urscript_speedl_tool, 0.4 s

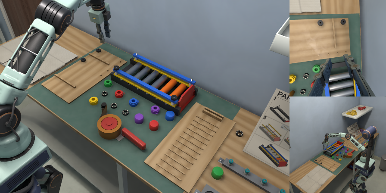R -194 707 1161, 6 98 19, 45 -19 87, 40. Base. Camera 924, 2 70 71, 100 -2 0

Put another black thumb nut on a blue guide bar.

speedl(in_tool([0.157, 0.108, 0.076, -0.25, -0.04, -1.58]), a=5)
rq_move(182)
set_base([0.000, 0.000, 0.000])
